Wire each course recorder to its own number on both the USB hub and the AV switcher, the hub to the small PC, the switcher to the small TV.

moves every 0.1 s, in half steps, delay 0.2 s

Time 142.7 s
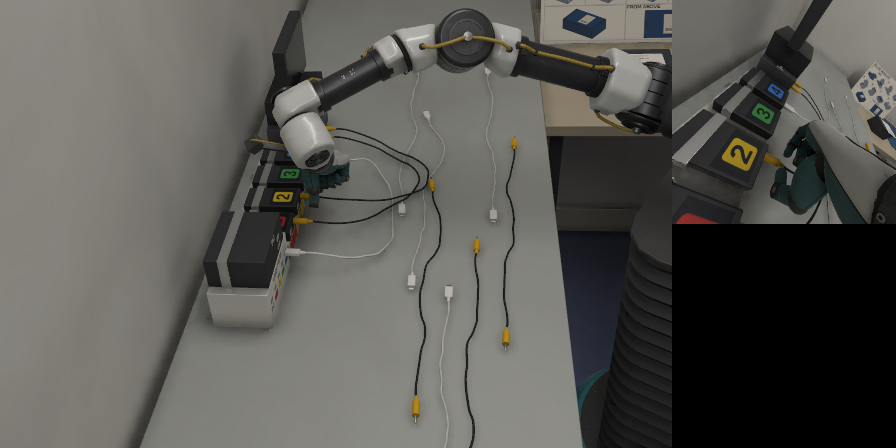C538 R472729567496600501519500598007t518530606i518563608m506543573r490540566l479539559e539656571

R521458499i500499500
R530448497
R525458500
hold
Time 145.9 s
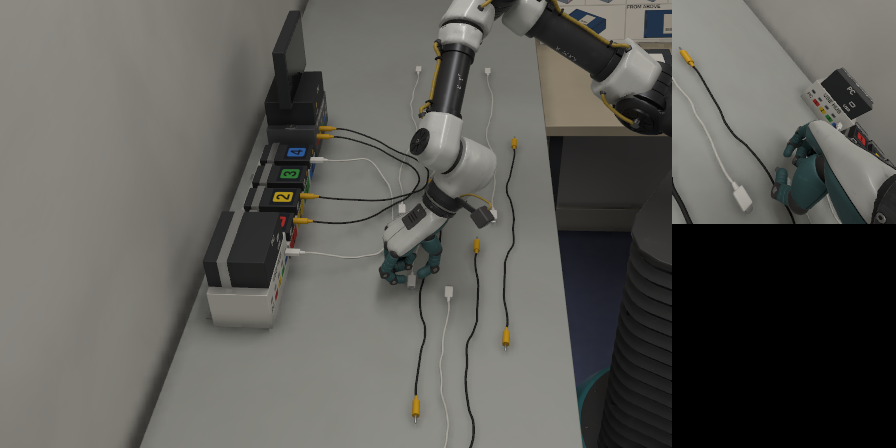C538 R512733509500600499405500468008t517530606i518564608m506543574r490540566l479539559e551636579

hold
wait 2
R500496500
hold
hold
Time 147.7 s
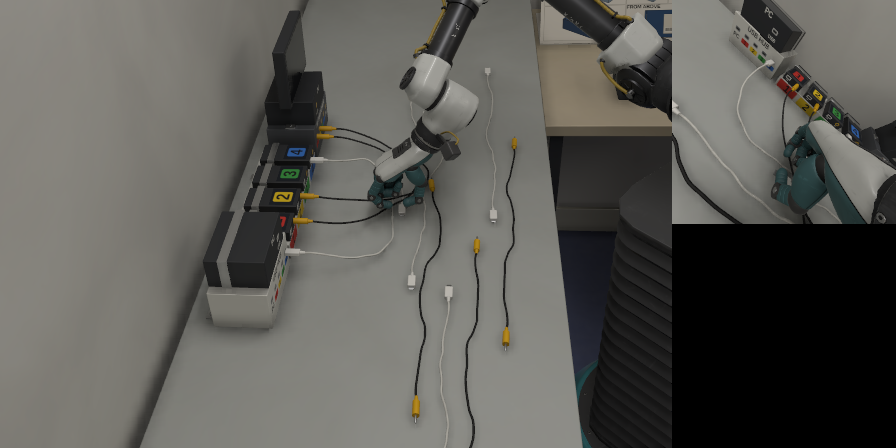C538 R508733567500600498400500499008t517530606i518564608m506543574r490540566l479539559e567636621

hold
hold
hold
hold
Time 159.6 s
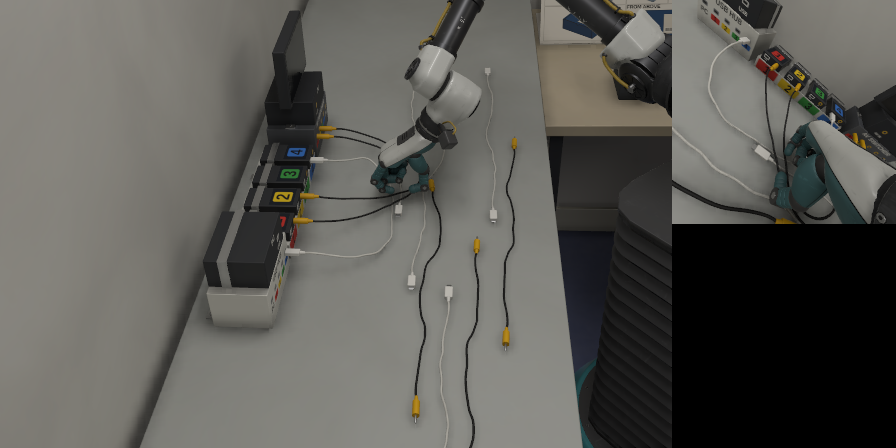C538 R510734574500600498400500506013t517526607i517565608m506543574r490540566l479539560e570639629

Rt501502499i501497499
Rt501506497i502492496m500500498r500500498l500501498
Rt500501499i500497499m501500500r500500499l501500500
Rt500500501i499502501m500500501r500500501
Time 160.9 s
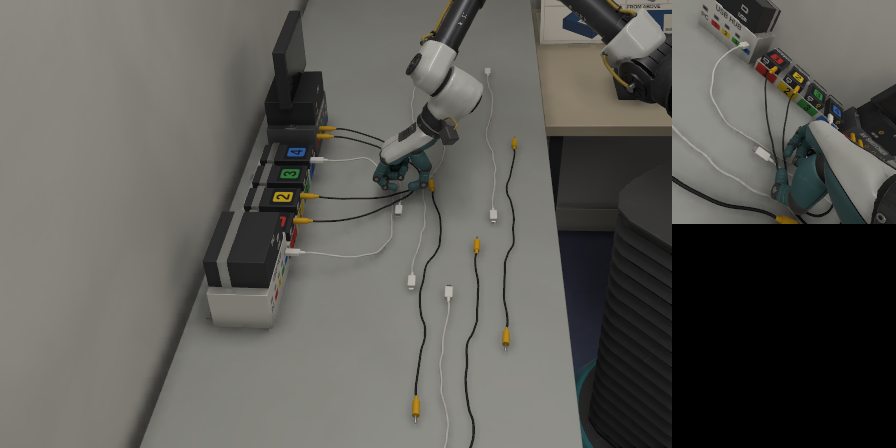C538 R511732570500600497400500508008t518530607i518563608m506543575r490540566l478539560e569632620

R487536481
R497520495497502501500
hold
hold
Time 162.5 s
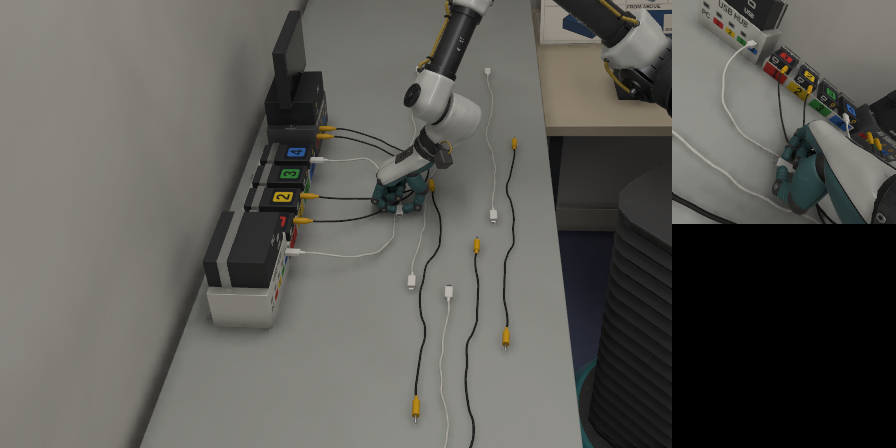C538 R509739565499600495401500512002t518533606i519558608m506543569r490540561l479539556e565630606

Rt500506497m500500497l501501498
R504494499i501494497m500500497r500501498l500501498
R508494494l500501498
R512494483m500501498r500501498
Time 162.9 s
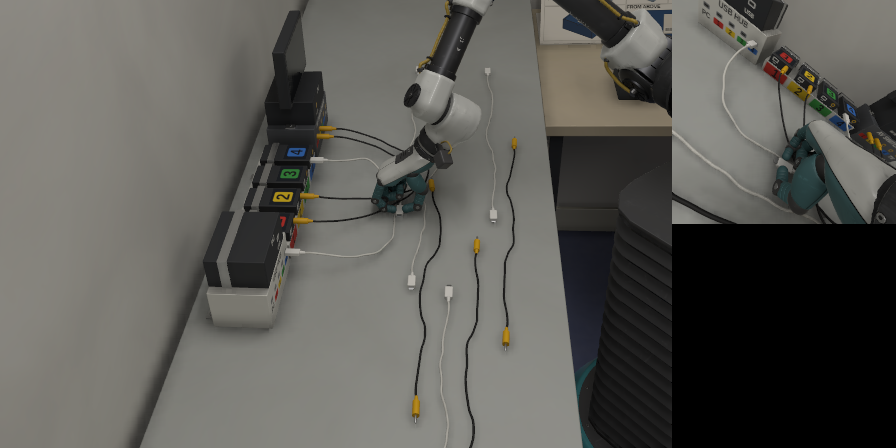C538 R509739565499600495401500512002t518534606i518558608m506543566r490540558l479540553e565630606

R514496477
R509496484
R506496494m500501499r499501499l500501499
hold
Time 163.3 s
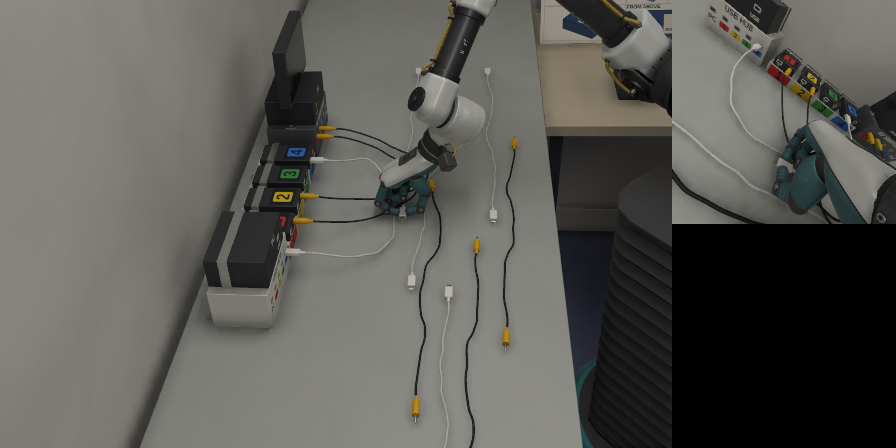C538 R510739562499600495401500512002t518534606i518558608m506544564r490541557l479541552e565628600

hold
hold
hold
R503490499t501507497i502492496r500501500
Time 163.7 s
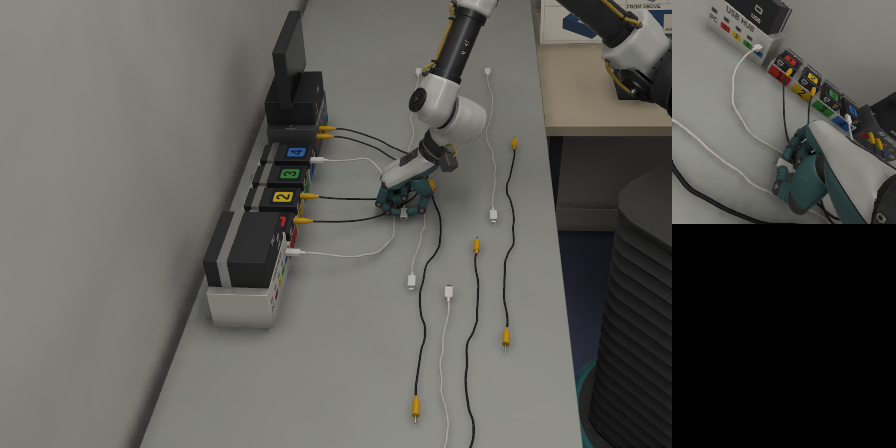C538 R510739562499600495401500512003t518534606i518558608m506545563r490542556l478542551e565628600

R504482501500502500500t501510496i502490495
R506464513500514500500t501510495i502490494
R511450525500528500500i501490494
R511444539498546499500
R507448551497558501500
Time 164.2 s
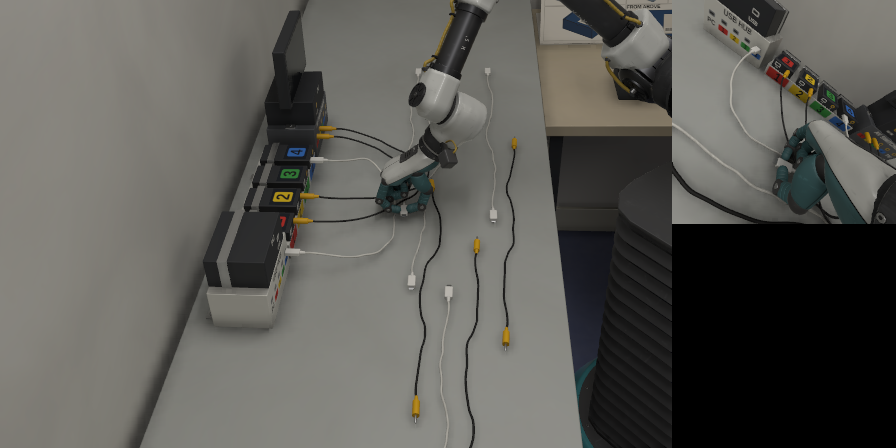C538 R511735563499600495402500517002t518534606i520558609m506545563r490543556l478542551e568626605

R499464556499564502500
R490480556500564500500
R486494550500558500500
R485502541500546500500
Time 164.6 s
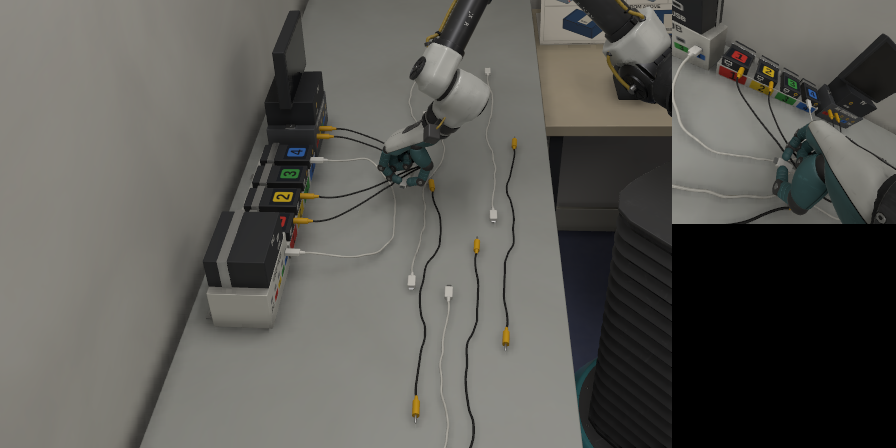C538 R511726573496600494416500554003t518534607i518558609m506545563r490543556l478542551e571626610

R490502524502526501500
hold
hold
hold
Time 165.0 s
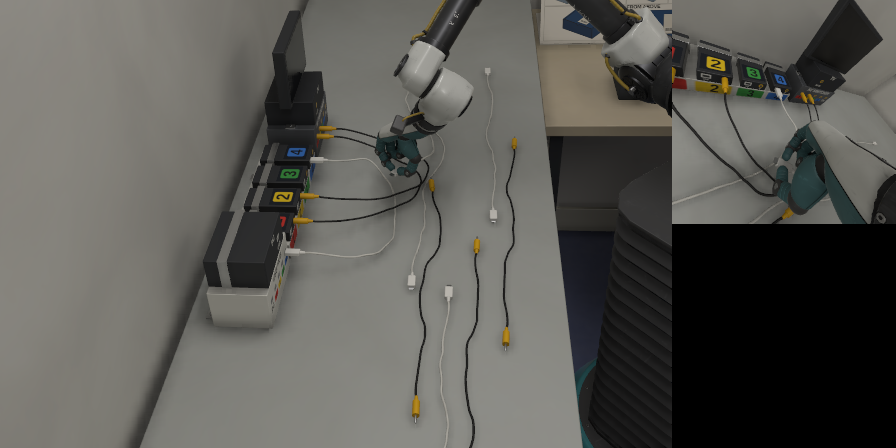C538 R508727580495600495433500574003t518534607i518558609m506545563r490543556l478542551e568628610

hold
B502501504
B510504516
B520509532
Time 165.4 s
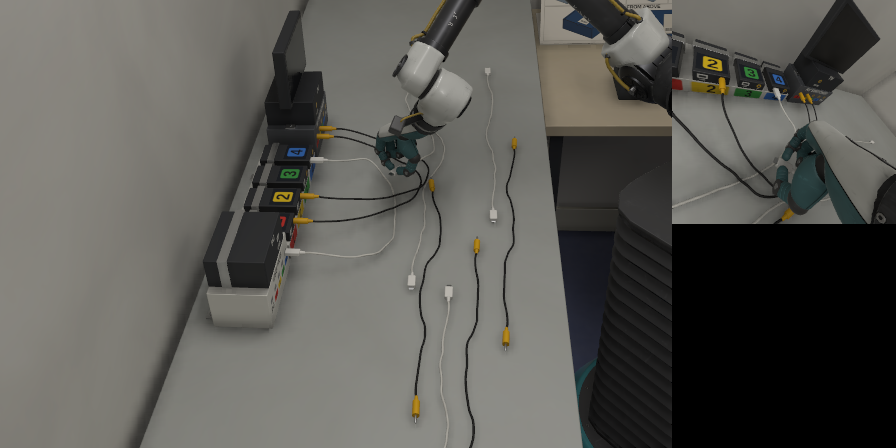C538 R508727580495600496433500574003t518534607i518558609m506545563r490543556l478542551e568628609

R501498492500500500500 B530513547
R499500491 B537517559
B541519565
B541519566
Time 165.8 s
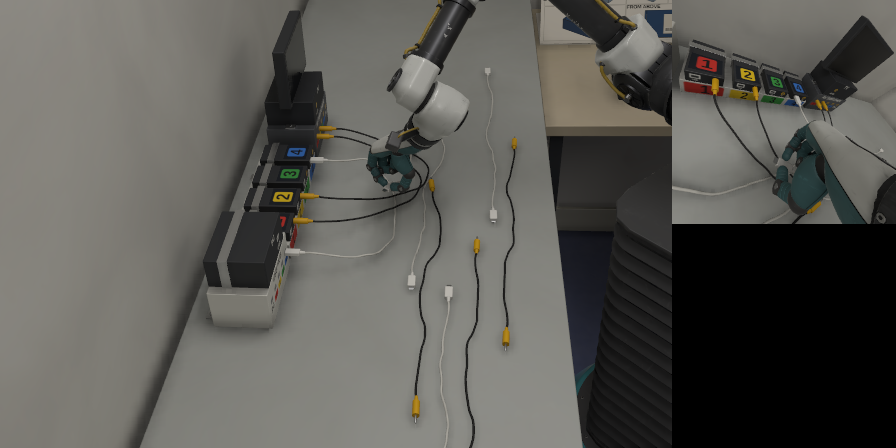C538 R502727557495600494426500567003t518534607i518558609m506545563r490543556l478542551e556628586

B538517561
B531515552
B522511537
B512505520
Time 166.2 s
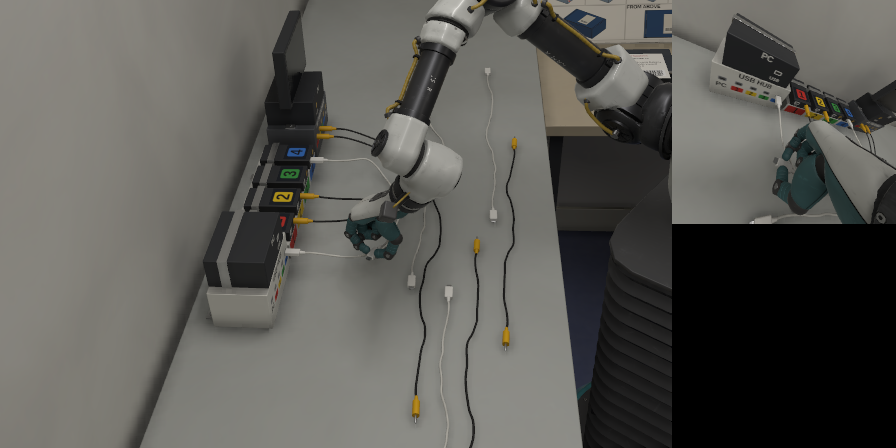C538 R495727507497600494414500551003t518534607i518558609m506545563r490543556l478542551e544628554

hold
hold
hold
hold
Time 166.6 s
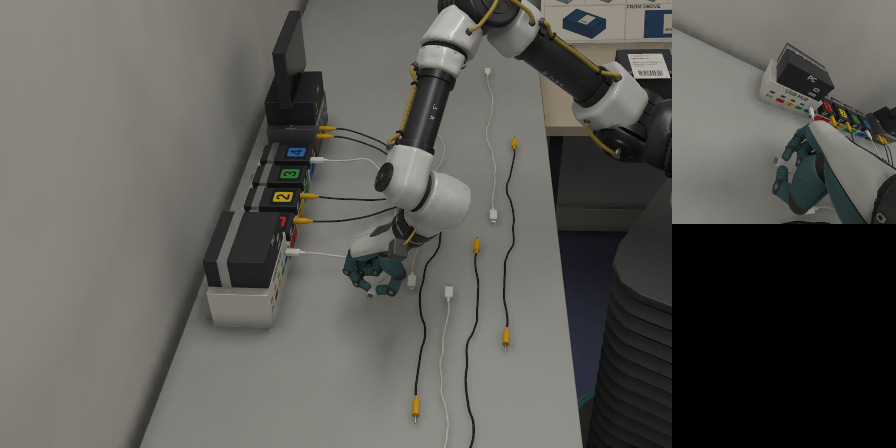C538 R495727499497600494412500548003t518534607i518558609m506545563r490543556l478542551e542628548

R502498492
hold
hold
hold
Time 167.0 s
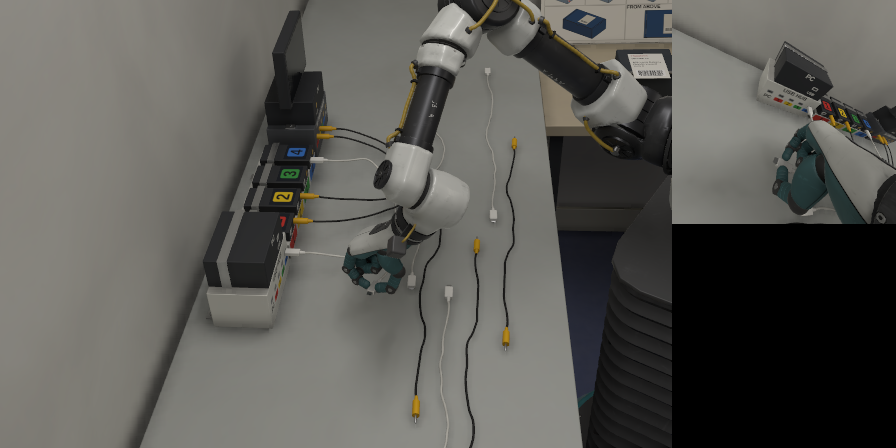C538 R495727499497600494412500548003t518534607i518558609m506545563r490543556l478542551e542628546

hold
R498492512500516500500
R492488525502532501500
R485490539503548499500
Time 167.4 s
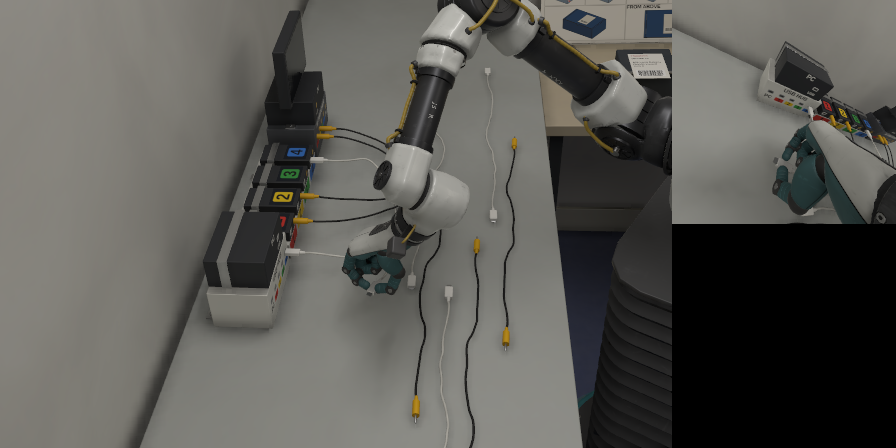C538 R495727499497600494413500548003t518534607i518558609m506545563r490543556l478542551e542628546

R483496547501556498500
R484514543501550498500
R490528530503536499500
R497524516502518501500
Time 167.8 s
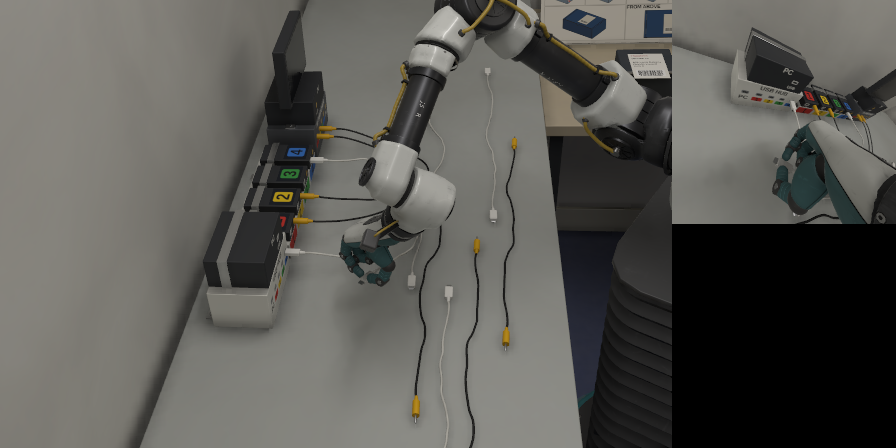C538 R491727508496600496436501577003t518534607i518558609m506545563r490543556l478542551e539632547

hold
hold
R504494501500500500500
R502496501
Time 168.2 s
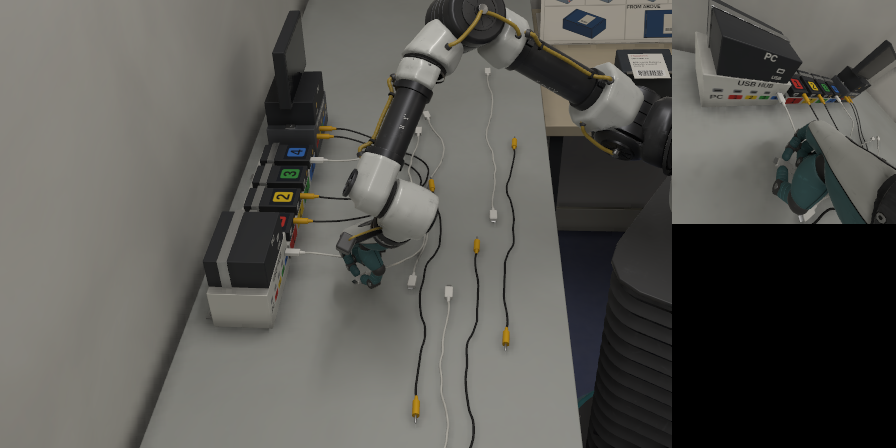C538 R491731510495600497443500582003t518534607i518558609m506545563r490543556l478542551e537634546

hold
R503498499
R503510499
R503526499
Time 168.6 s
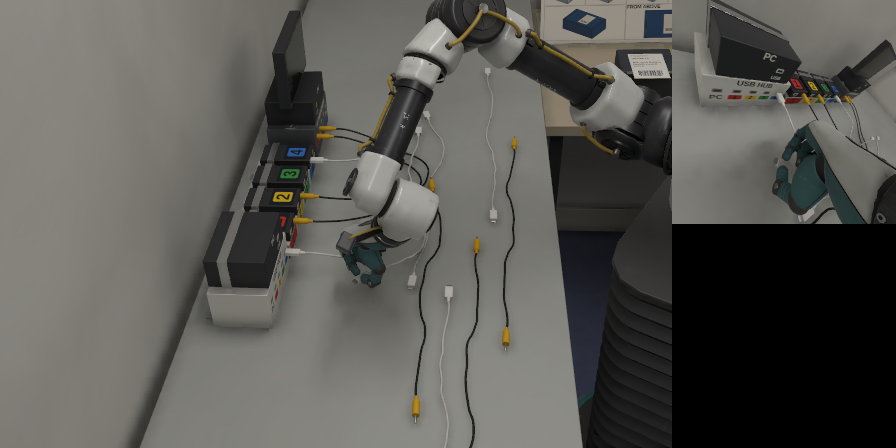C538 R491731510496600497443500582003t518534607i518558609m506545563r490543556l478542551e537634546

R503538499
R501540498
R503526499500500500500
R503510499
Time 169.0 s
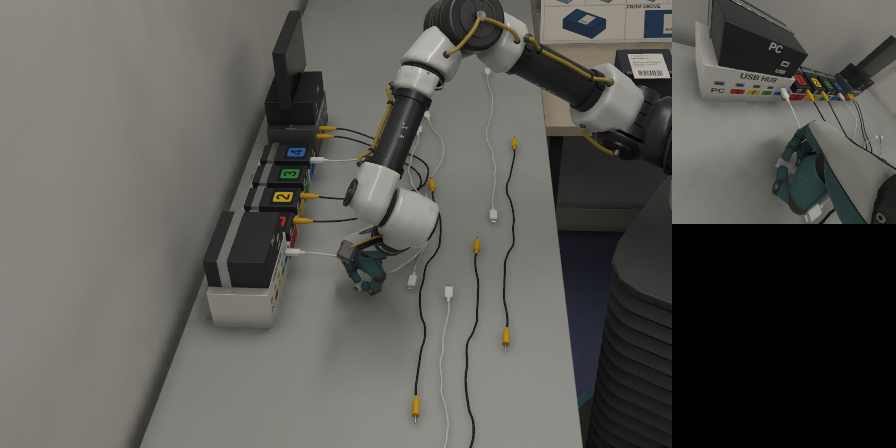C538 R491737509496600497443500582003t518534607i518558609m506545563r490543556l478542551e535637542

hold
hold
R504496501t500507497i501494497
Rt500501500i500499500
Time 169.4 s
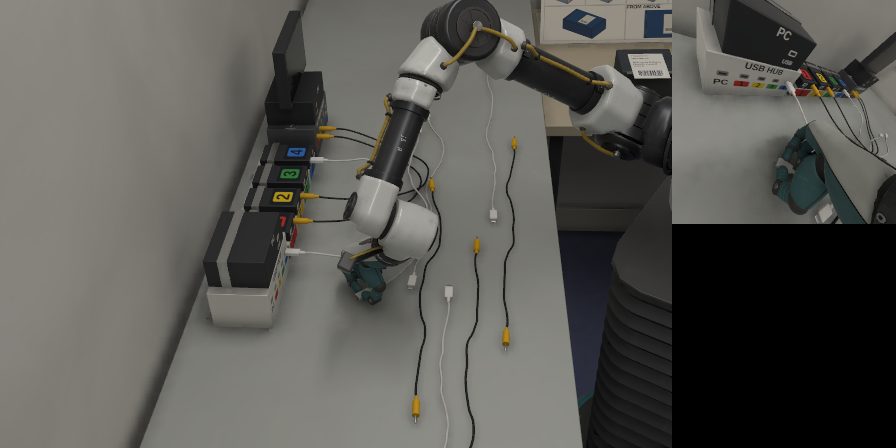C538 R491739509496600497443500582003t518534607i518558609m506545563r490543556l478542551e535637541

R504494501t500498500i500502500
R504490501t500496500i499504500
R504484501t500495501i499505499
R504476501t500498500i499505500m500499503r500499502l500499502
R502466501i500503500m500498507r500497503l500499503
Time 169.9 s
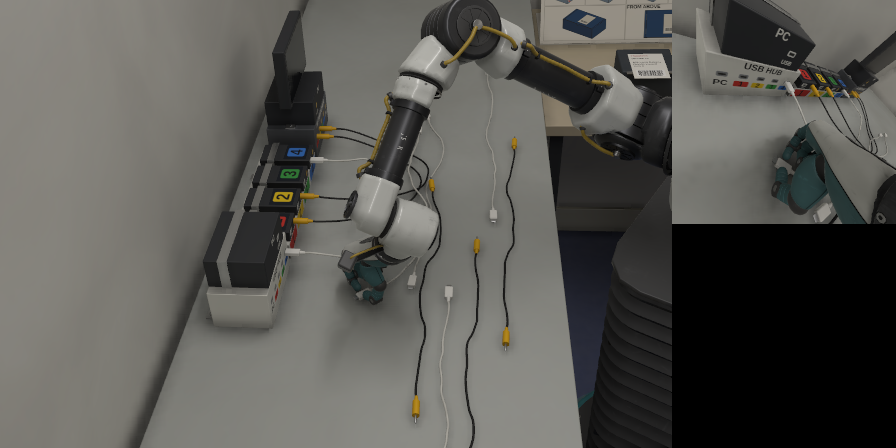C538 R491738509496600497443500582008t518530607i518561608m506545563r490543556l478542551e535637542

R502462501t500501499i500501500m500498507r500498506l501497504
R502472501m500500506r500499504l501499505
Rm500500505r500500503
Rm500500502r500500502l500500503
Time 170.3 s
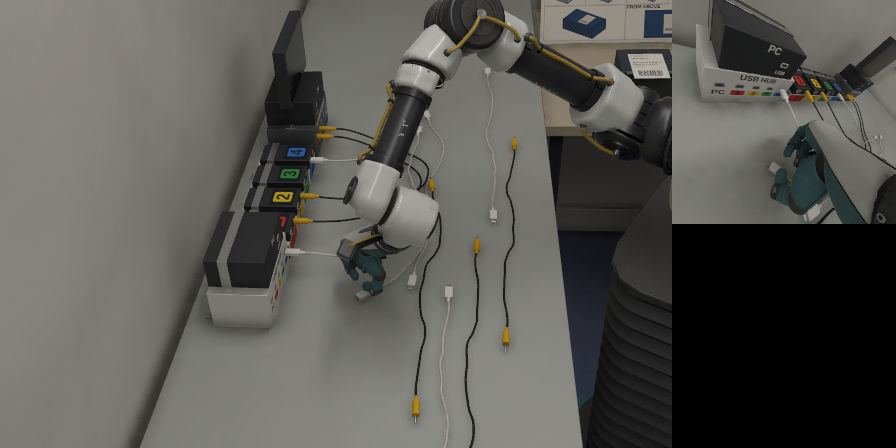C538 R491732510496600497443500582009t518530606i518564608m506543571r490540562l479539556e537634545

Rm500500502r500500502
Rr500500502l500500502
R513488504501502498500r500500502
R530476512503504497500r500500502
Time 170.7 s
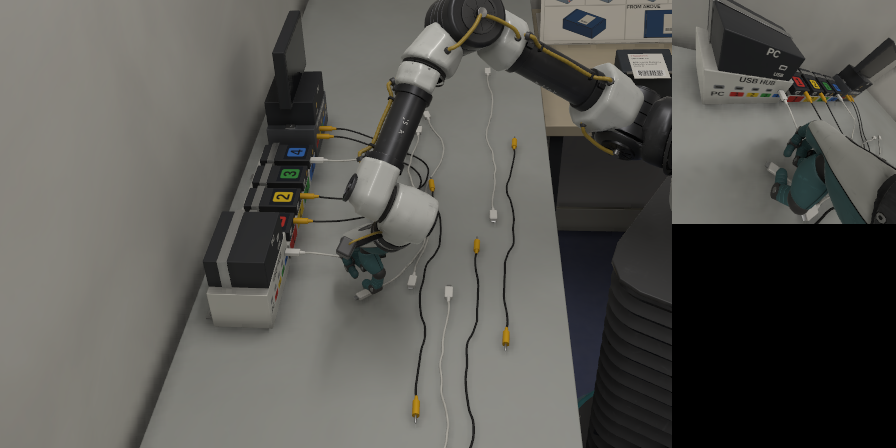C538 R491732509496600497443500582009t518530606i518564608m506543573r490540564l478539559e537634545

R541482517503506497500
R538506521503506497500
R526522517501506496500
hold
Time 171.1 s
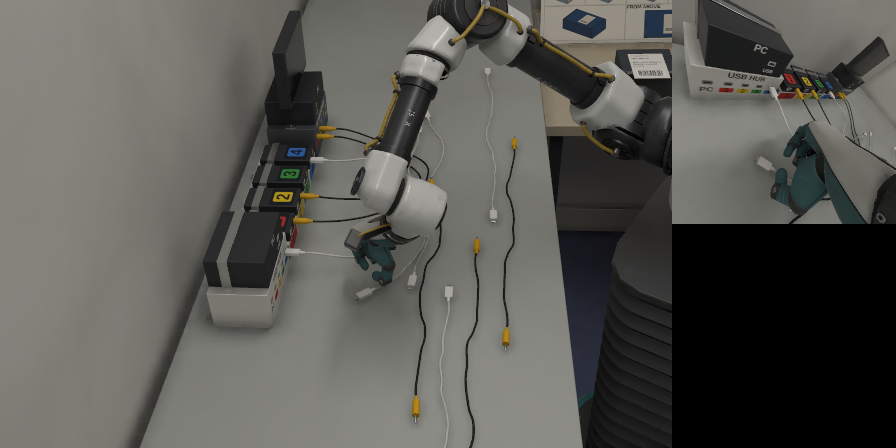C538 R497732513498600499446500584009t518530606i518564608m506543574r490540566l478539559e538633548

hold
hold
hold
hold
hold
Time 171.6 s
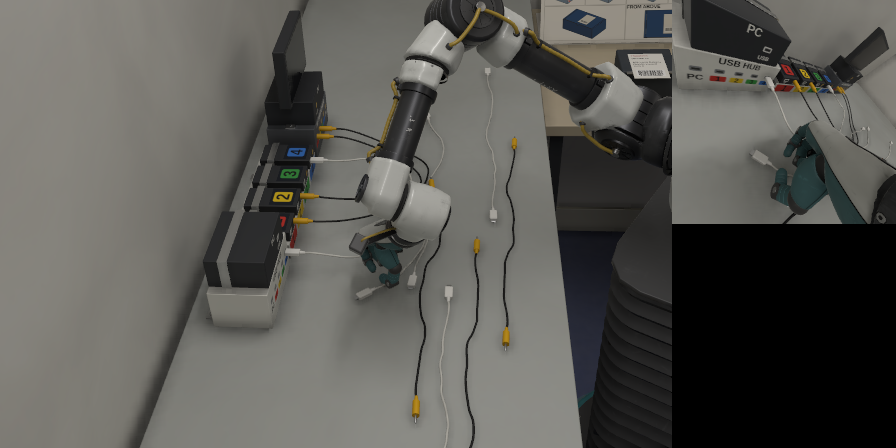C538 R498733513499600499447500585009t518530606i518564608m506543574r490540566l478539559e537634548

R497512497501498503500
R492528493
R492536493
R495530496
R500516500
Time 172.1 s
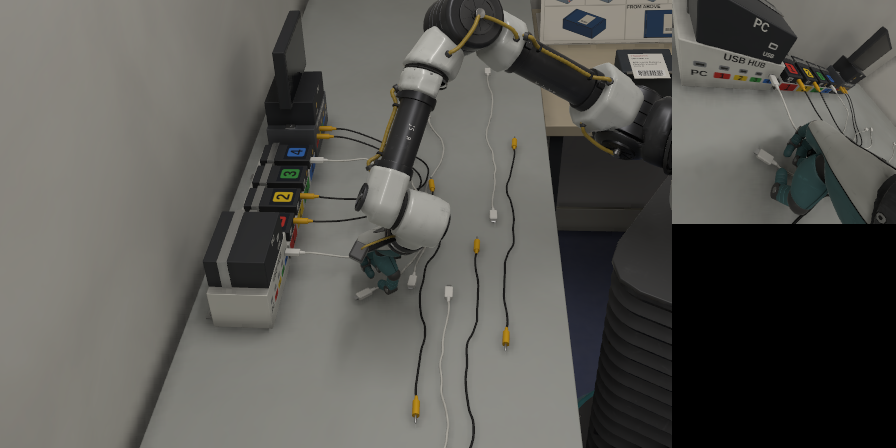C538 R497738512498600500446499584009t518530606i518564608m506543574r490540566l478539559e536636544

hold
R504498501
Rt500505500i501495500
hold
Ri500495500
